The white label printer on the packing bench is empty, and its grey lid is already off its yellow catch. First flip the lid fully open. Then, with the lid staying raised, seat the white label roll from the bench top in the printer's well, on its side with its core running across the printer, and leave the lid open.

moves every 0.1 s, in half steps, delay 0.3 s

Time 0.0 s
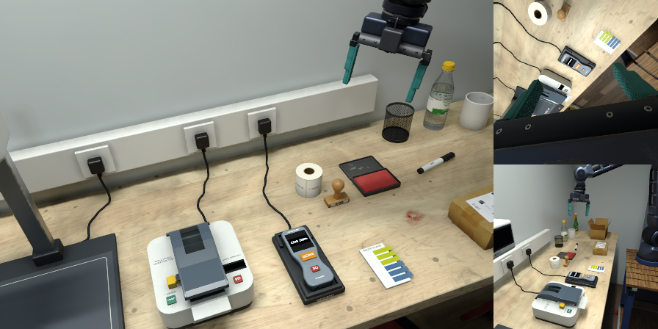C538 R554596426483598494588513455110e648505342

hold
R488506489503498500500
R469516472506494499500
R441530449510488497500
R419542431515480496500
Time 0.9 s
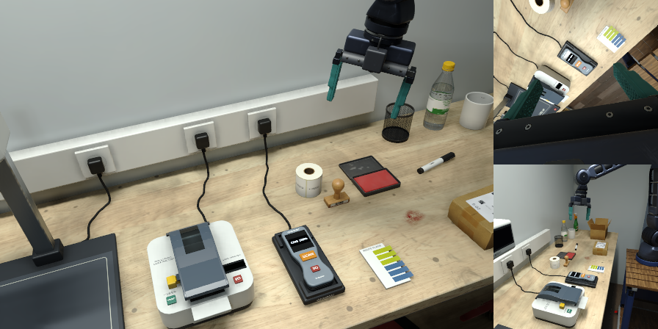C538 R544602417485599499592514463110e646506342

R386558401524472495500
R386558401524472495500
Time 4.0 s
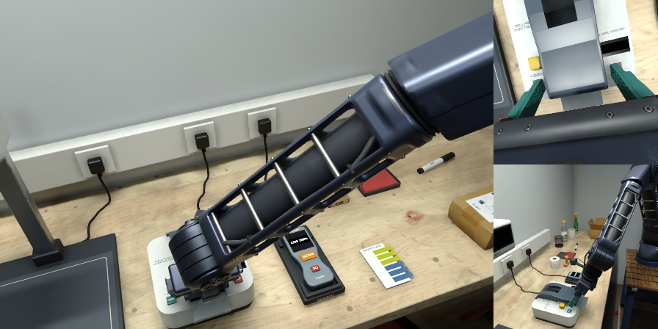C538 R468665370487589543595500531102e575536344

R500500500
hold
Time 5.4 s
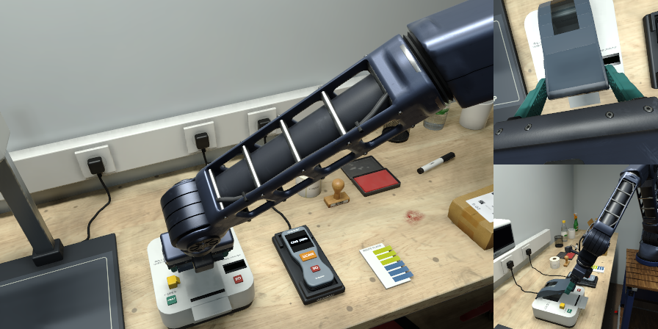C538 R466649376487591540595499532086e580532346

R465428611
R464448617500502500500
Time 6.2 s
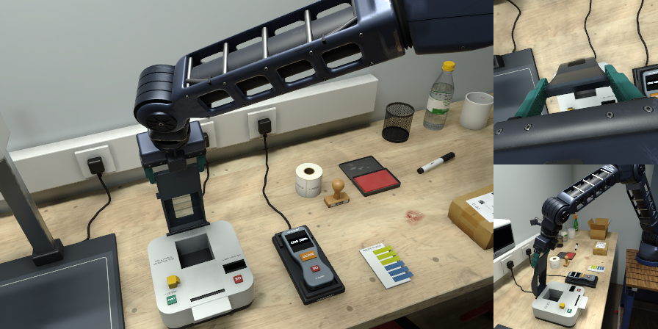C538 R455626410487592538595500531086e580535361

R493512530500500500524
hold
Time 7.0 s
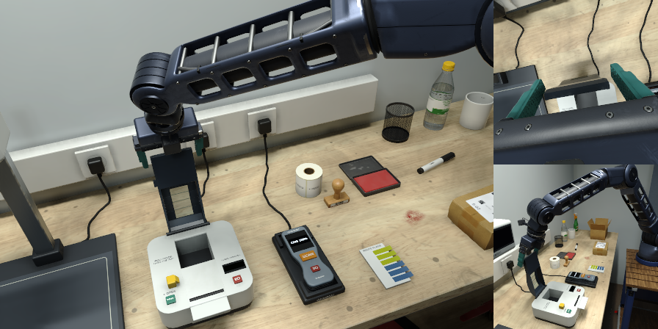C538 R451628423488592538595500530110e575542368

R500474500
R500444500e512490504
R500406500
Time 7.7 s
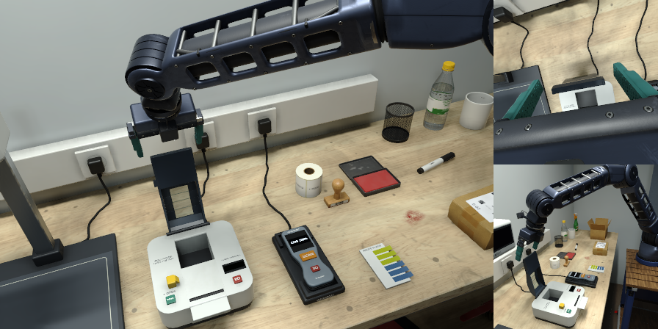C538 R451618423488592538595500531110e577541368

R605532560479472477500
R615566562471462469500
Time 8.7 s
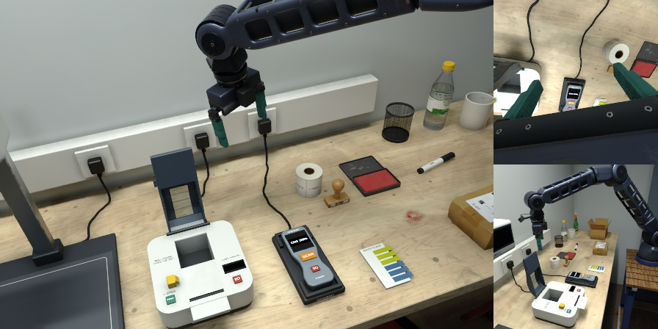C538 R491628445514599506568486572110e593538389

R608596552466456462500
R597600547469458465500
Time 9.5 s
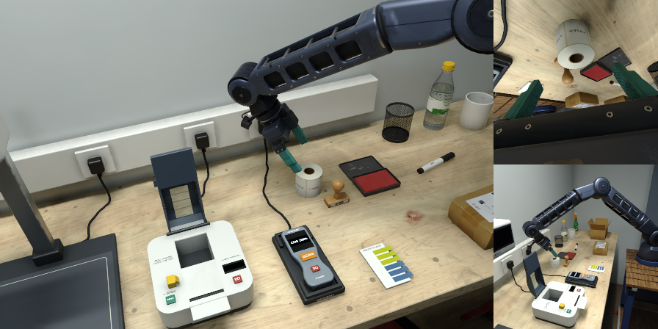C538 R524661461554583488523499597110e592557412

hold
R500500500
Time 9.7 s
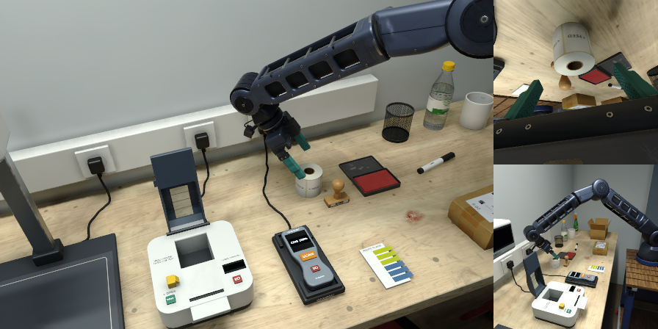C538 R526665461556582488521500598110e591560414

R501504498
R507522498
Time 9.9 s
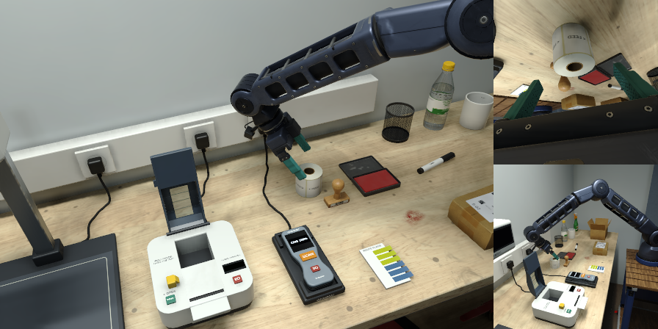C538 R526666461556582488520500598110e591560414

R512544497
R520564497
R521572495500500500484
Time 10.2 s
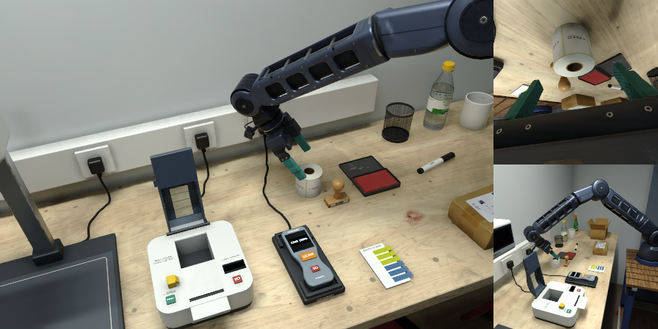C538 R526666461556582488520500598110e591560414

R521564495e501520518
R517550497
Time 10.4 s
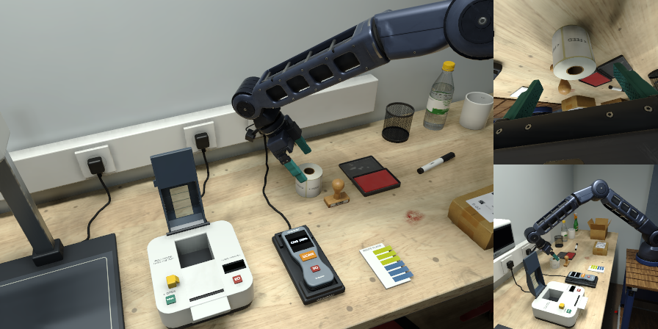C538 R527669461556582488520500598110e591561414

R512532497
R507518498500500500460
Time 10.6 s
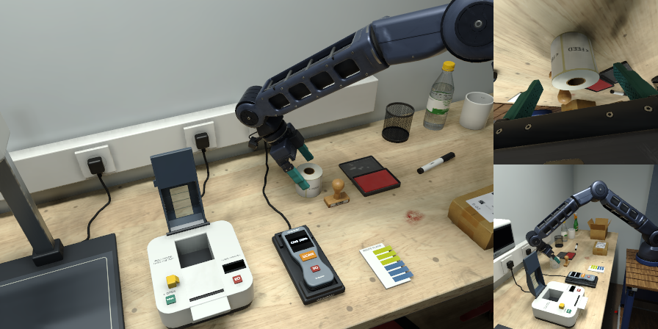C538 R529675460556582488521500598110e590562416

R501508498500500500467
hold
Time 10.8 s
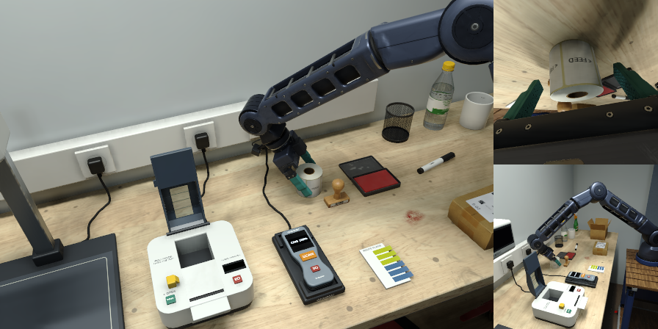C538 R530679460556582488521500598110e590564417

hold
R500500500
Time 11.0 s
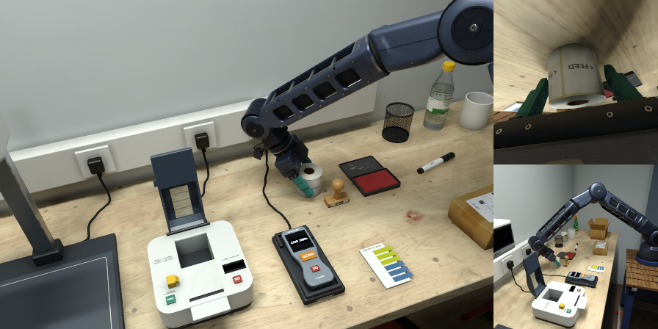C538 R531682460556582488521500598073e590565418

R498486499499498504500
R494472498498494513500
R479464495495488534500
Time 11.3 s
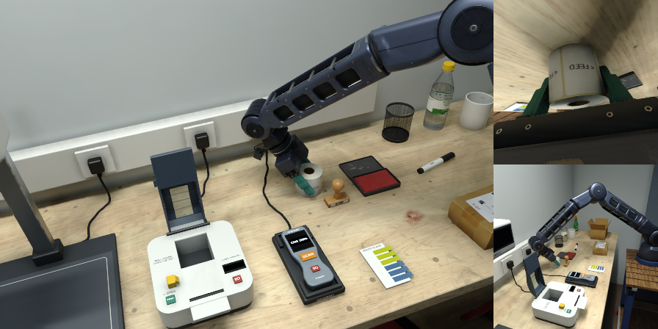C538 R531682460556582488521500598070e590565418

R463468490490480555500
R440474483487474568500
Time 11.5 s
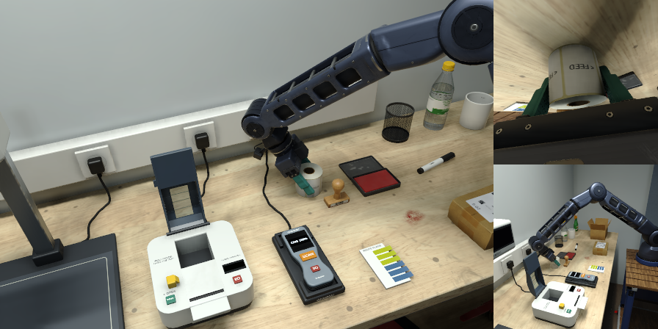C538 R531682460556582488520500598070e591564418

R420480474486472574500
R405486467486472577500
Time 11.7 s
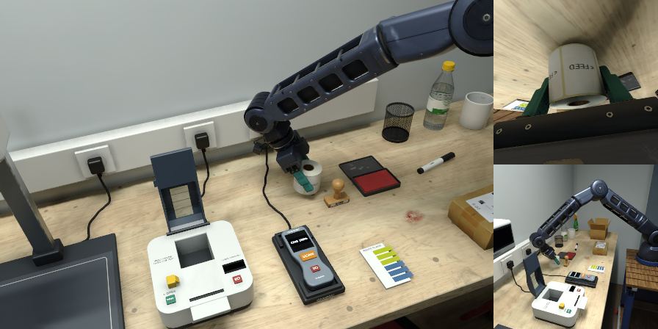C538 R529679459547588489516504599070e594561417

R400490464486472577500e583500546
R397492464486472577500
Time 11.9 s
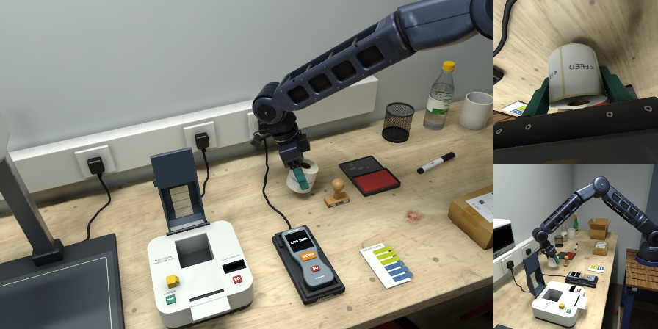C538 R524677458529595488506510599070e601556418

R397494461486470577500
R396496463485470578500
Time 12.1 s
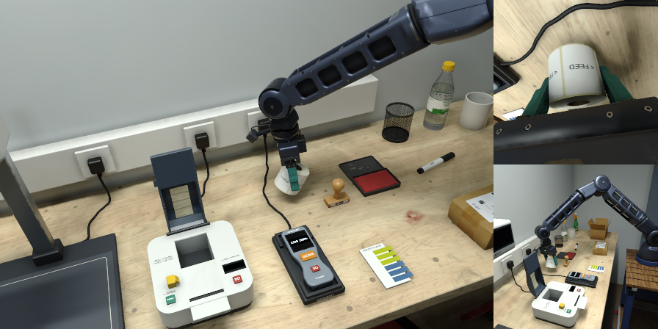C538 R518676455514598486498514599070e608554420

R398500463485470578500
R403504466485472578500
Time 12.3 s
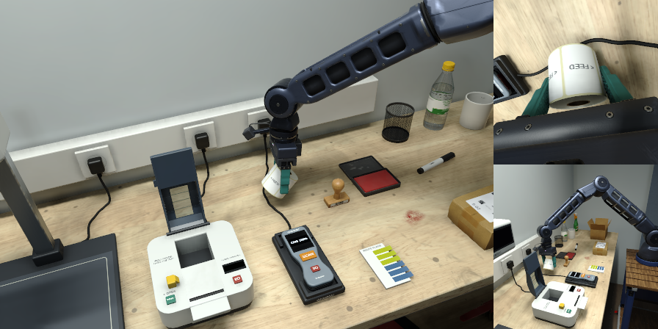C538 R507675452489598482483516597070e614555424

R409506468485472578500e567650609
R427516474486474574500e560664601
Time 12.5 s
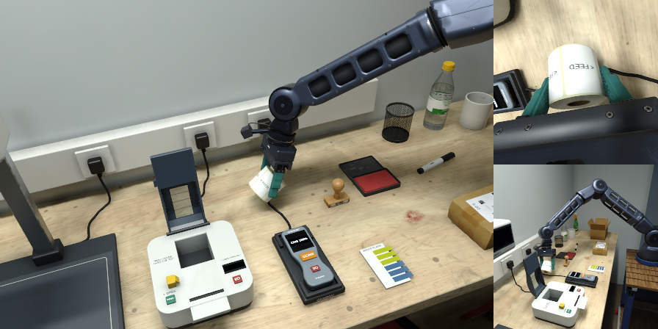C538 R500675449474594477473516595070e620559431

R447524481486476567500e553668586
R472528491491484546500e539632561
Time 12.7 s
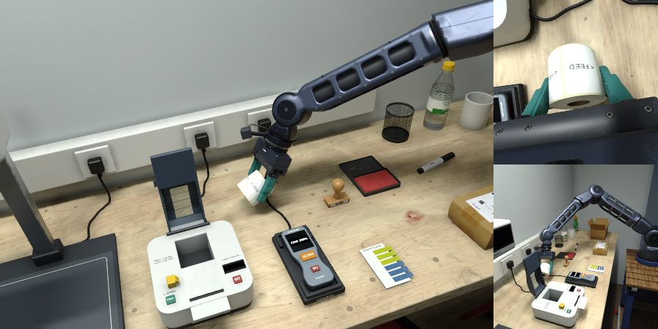C538 R490676445452582468459512591070e627569440

R485524497e522582534
R495516496498498509500e508536513
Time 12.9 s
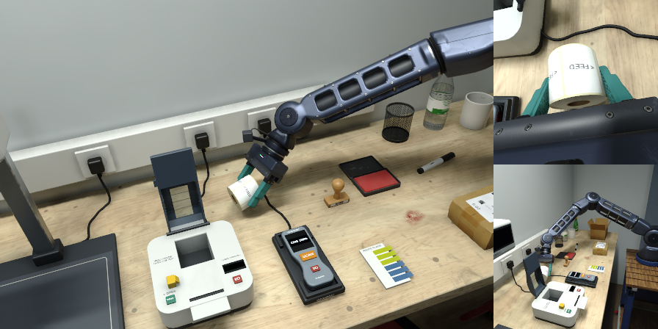C538 R483677443439569460450506587070e631582448

R500512500500500503540e502514504
R502506501e502506501
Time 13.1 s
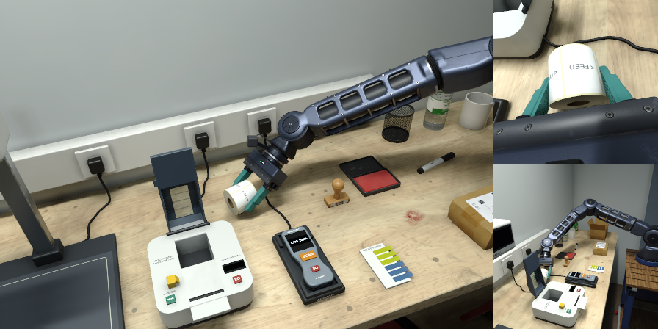C538 R481680442433559456446501584070e635595455

Re500502500
hold
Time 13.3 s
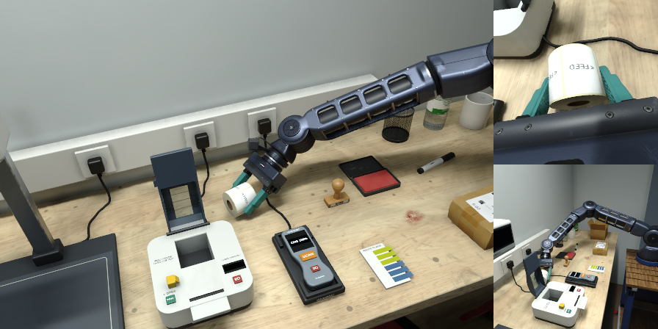C538 R481681442432558455445500584070e636599456

hold
hold
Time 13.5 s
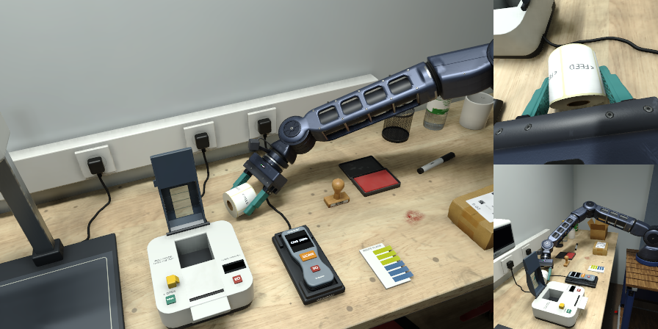C538 R481682442431557455445500584070e636600456

hold
hold
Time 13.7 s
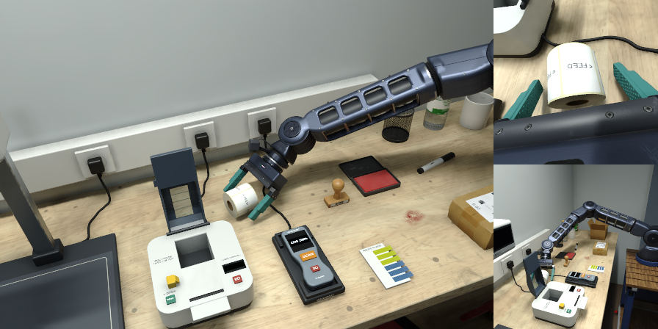C538 R481682442431557455445500584110e636600457

R505496504511490498500
R511494508525478493500
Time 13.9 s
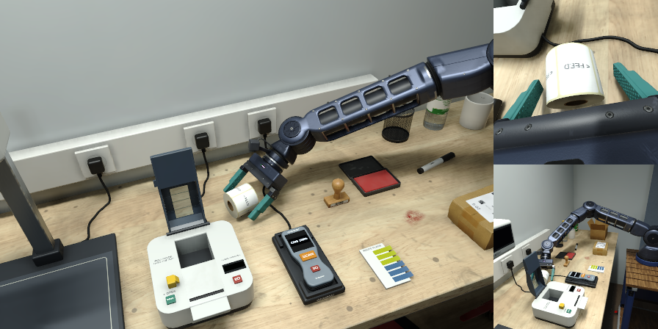C538 R481682442431557455445500584110e636600456

R518488513542464491500
R520484517551456488500
R515480516557450487500
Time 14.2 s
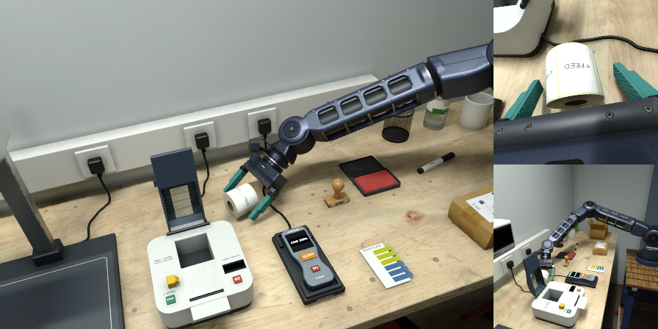C538 R481682442431558455445499584110e636599456

R514480515559448487500
R508478513559448487500
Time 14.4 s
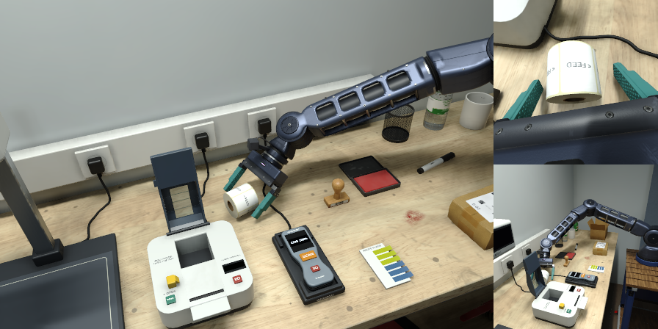C538 R483681443438564456437491577110e634595454

R506478509559448487500
R501478506559448487500
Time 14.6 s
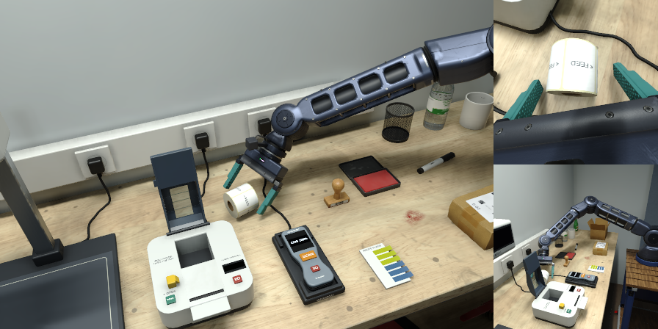C538 R484680444444571458429484568110e630588451

R498480503562448486500
R496482499562448486500
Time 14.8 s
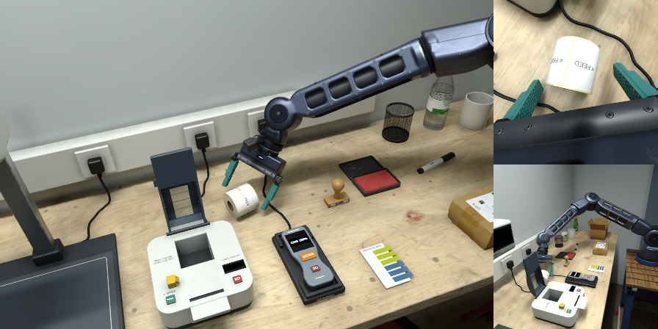C538 R485679445453580463418476553110e625581446

R494484495562448486500
R493488492559448487500
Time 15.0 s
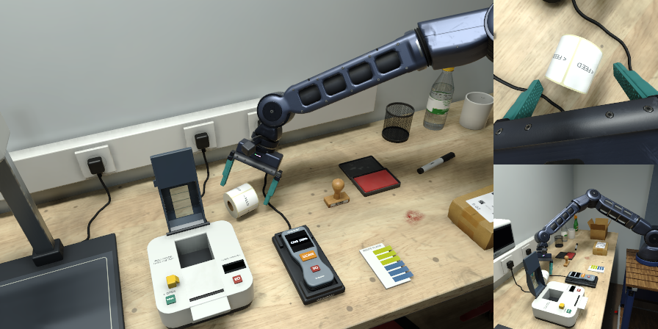C538 R485677446461588471411472534110e620575441

R493492490559448487500
R493494490559448487500
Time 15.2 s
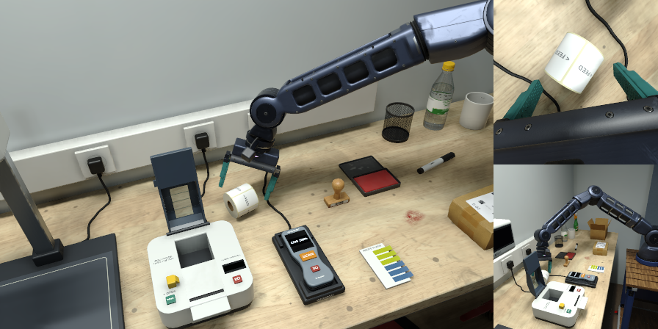C538 R485675447468593482406471515110e616568435

R494494488559450487500
R494496488553456489500
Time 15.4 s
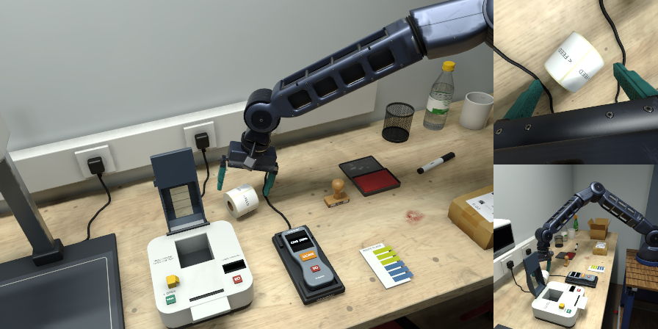C538 R484674446475597498404475489110e611563429

R495496489543464492500
R498498493526476495500
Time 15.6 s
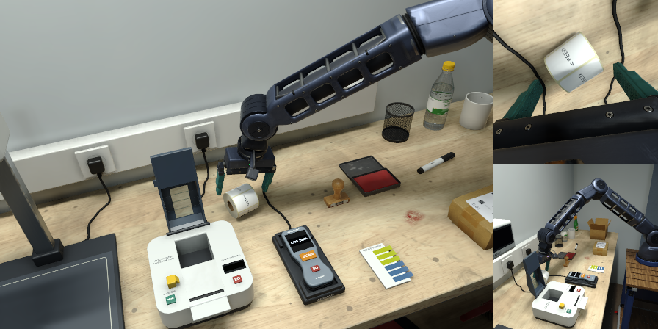C538 R484673445478597512406482470110e607558423

hold
hold
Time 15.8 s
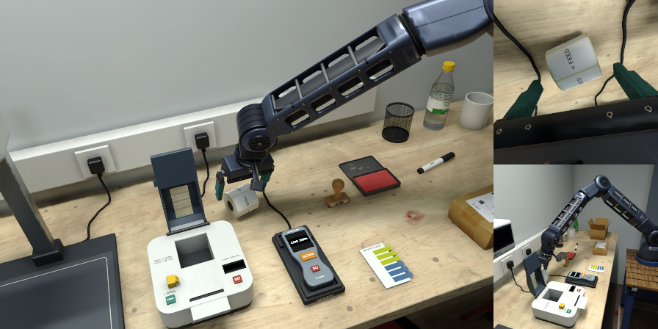C538 R483673444479594525411492455110e603553416

hold
R500500500502500501460
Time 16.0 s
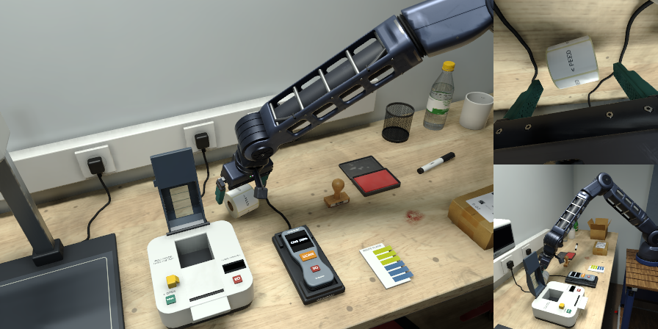C538 R483672444478592532415498447110e601551412

R500500500502500501460
R500500500500500500460
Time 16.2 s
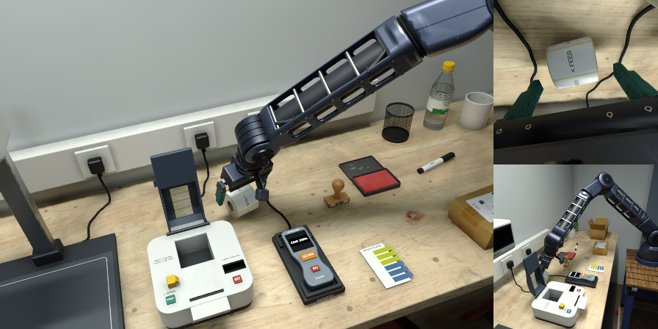C538 R483673443478592533416500445110e600550412

R500500500500500500460
R500500500500500500475
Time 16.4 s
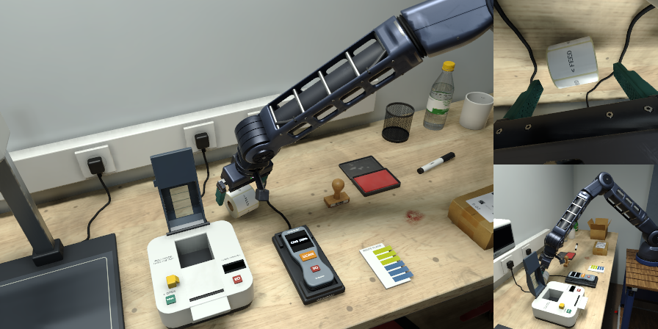C538 R483673443478592534416500445110e600550412

hold
R500496500
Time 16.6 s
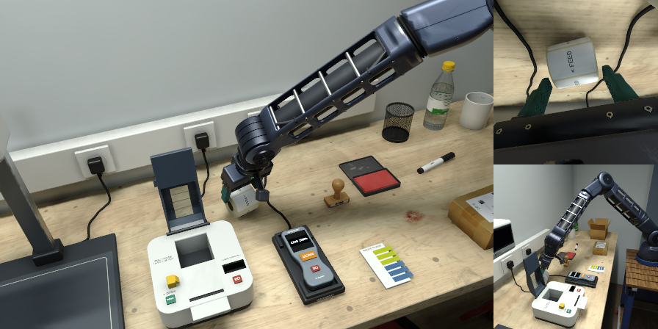C538 R483673443477591534416500445078e600550411

R500474497
R499446494500502500500
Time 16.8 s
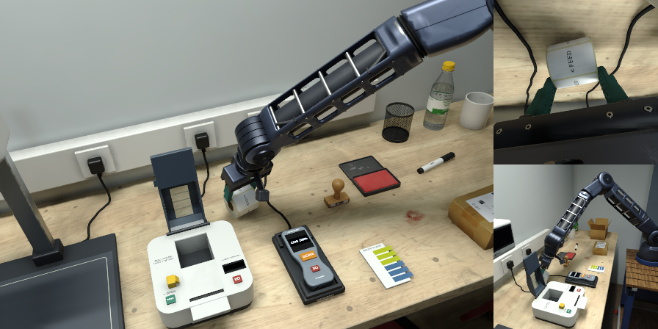C538 R483673443477591534416500445063e600550411

R499408484500504500500e527466480
R495386469500508500500
R492382437500514500500
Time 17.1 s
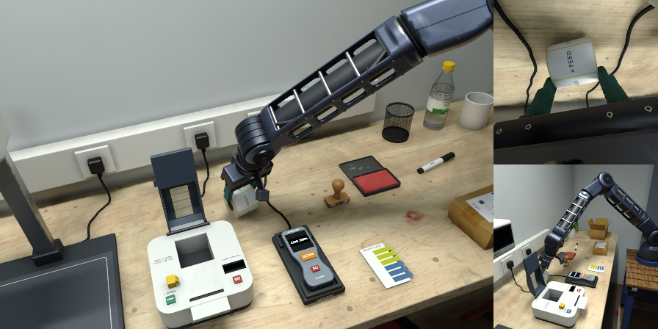C538 R483672443477591534416500445064e601550411

R484396404500520500500
R479430373500522500500
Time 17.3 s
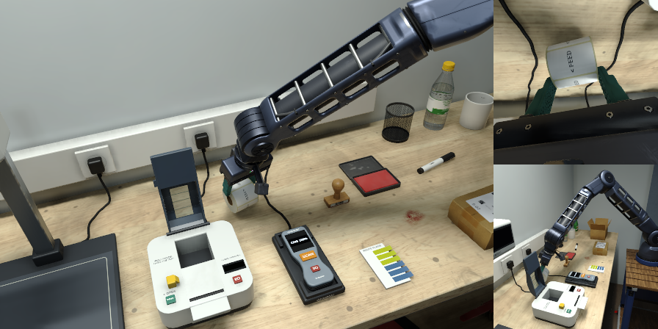C538 R483667443478591534416500446064e603547410

R474462357500524500500
R461488350500524500500
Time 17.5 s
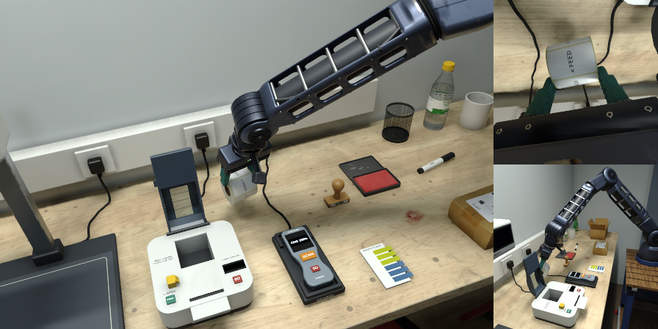C538 R483657440478591535415500448064e605543406

R444500357500524500500
R419506384500518500500e414532462
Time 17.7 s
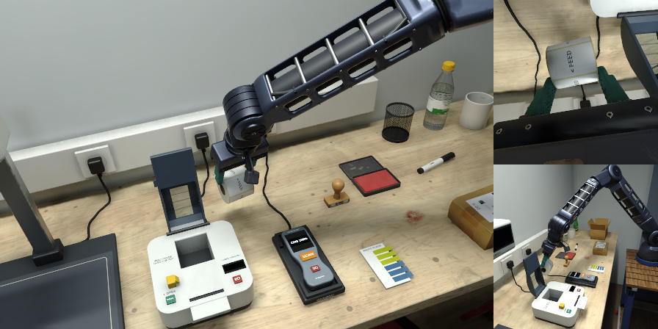C538 R481649431481591536412500453064e604538399

R404510415
R414522449500504500500
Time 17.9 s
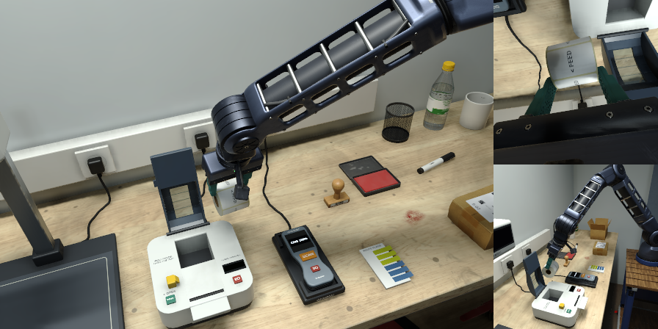C538 R478646415484591537408499461064e600536392

R435530470
R465526487
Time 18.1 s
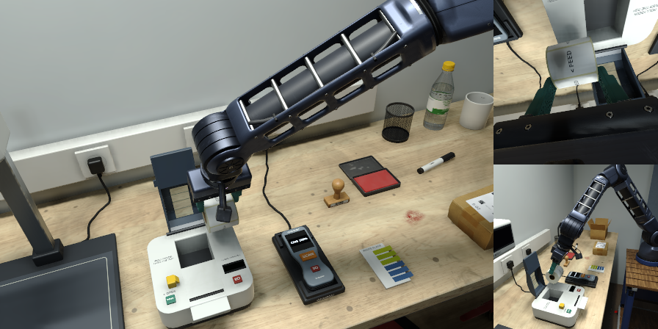C538 R474646406486591538406499466064e593538388

hold
hold
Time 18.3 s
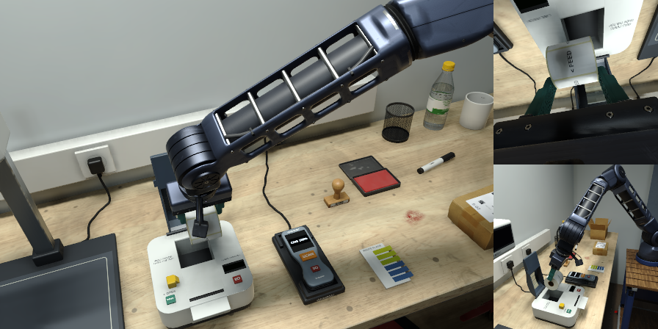C538 R464648399487591539405500469064e585543387

R500498500
hold
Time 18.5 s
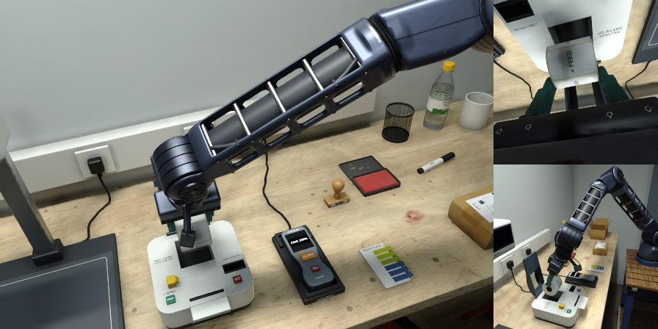C538 R460651397487591538405500469064e581546387

R500500500
R498510499
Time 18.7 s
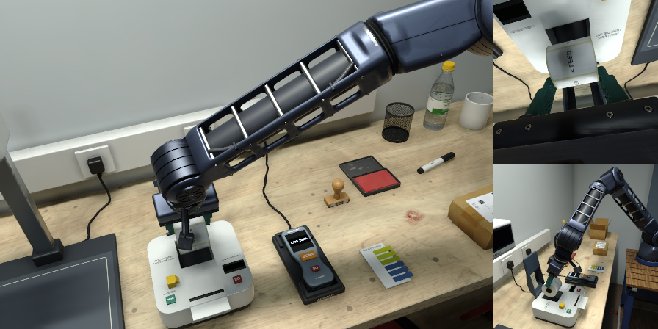C538 R459651397487591539405500469064e581546387

R498522499500502500500
R498536499
R498546499
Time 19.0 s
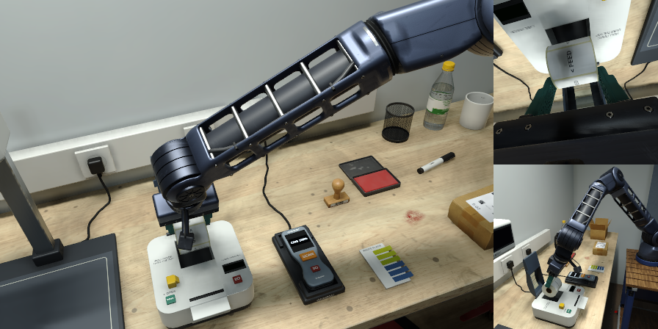C538 R459651397487591539405500469064e581546387

R500552500
R500554500
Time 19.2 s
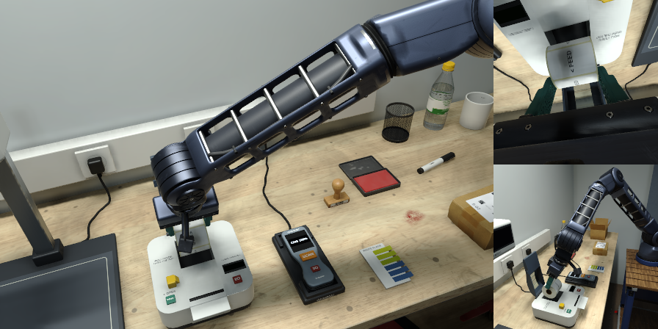C538 R459654397487591539405500469064e580547387

R501548498
R501540498
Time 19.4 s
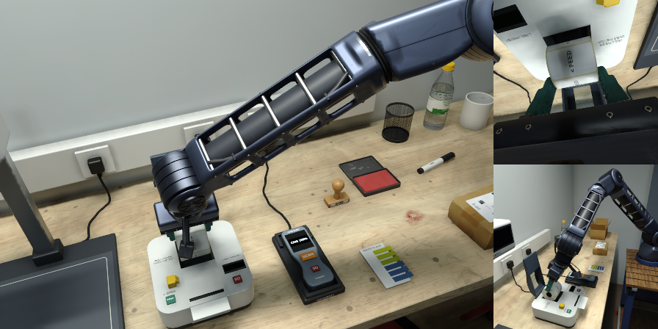C538 R459658397487591539405500470064e578548387

R501528498
R502518501
